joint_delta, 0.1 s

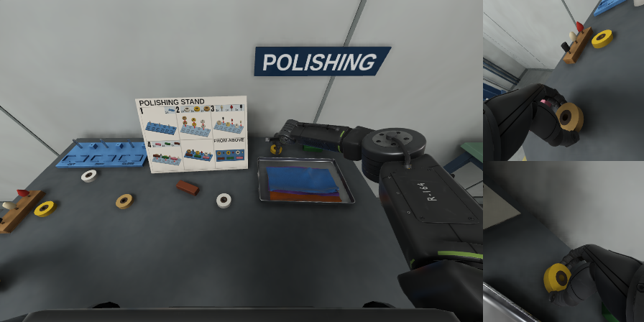R joints 86 24 -115 60 65 -39 60, 694 -167 22, 0 0 -100, 100 -3 0, 45, tips 12 11 104, 20 69 105, 5 69 105, -9 36 47, -18 35 43. L joints 103 136 -118 104 47 -46 50, 164 678 27, 0 0 -100, -46 -89 0, 45, tips 13 -10 104, 20 -67 105, 5 -67 105, -8 -36 47, -18 -35 43. Torso joints 741. Base. Head 0 48. Camera 131 2 559, 67 0 -74, 0 -100 0

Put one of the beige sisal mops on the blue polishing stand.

R538518503539516471494485t501512499i500494499m500495499r500500500l500500500 L448510590538570463458485t500488499i499506500m499505499r500500500l500501500 B500500500
